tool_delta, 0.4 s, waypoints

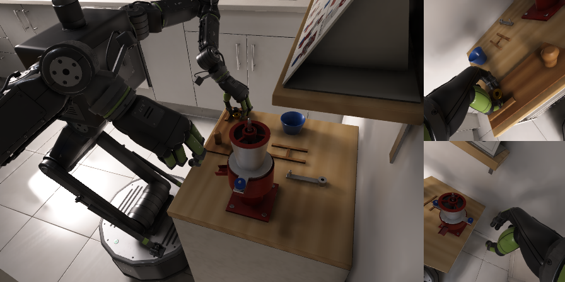R -94 362 364, 6 98 17, 93 0 -36, 36, tips 15 21 124, 24 72 125, 6 72 125, -10 40 66, -22 39 60. L 26 655 848, 2 100 -1, -86 2 52, 33, tips 15 -23 124, 24 -71 125, 6 -70 125, -10 -39 63, -21 -39 57. Base. Camera 686, -7 68 73, 99 10 0

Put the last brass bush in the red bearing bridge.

R500500500t500499500i500501500m500500500r500500500l500500500 L499500504499500501490t500496500i500507500m500505500r500500503l501501501 B500500500
